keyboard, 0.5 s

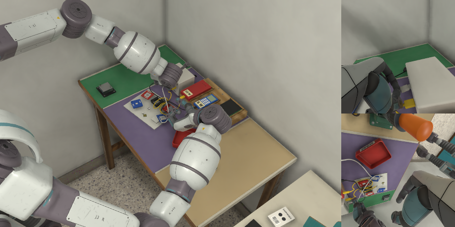R 25 1021 983, -39 6 92, -59 75 -30, 12, tips 21 35 153, 23 81 155, 9 54 93. L -19 1189 1273, 20 95 23, 73 2 -69, 0, tips 24 -50 133, 28 -66 136, 9 -56 79. Base. Camera 1234, 1 74 68, 100 -1 0

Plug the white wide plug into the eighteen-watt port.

L> w1 i3 e1 j3
